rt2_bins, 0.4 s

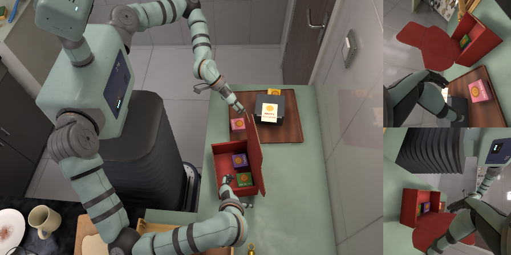R 475 -250 1016, 52 43 -74, -64 77 0, 81, tips 13 -10 103, 18 89 104, 3 90 105. L 442 137 929, 34 19 -92, -67 74 -9, 66, tips 13 0 105, 18 -78 106, 3 -79 106. Base. Camera 472 -558 1873, -17 52 -84, 98 13 -12

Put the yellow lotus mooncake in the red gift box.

0 128 128 128 128 128 128 0 128 128 128 128 128 128 128 128 128 172 186 121 117 124 180 45 128 128 128 128 128 128 128 128 128 128 128 128
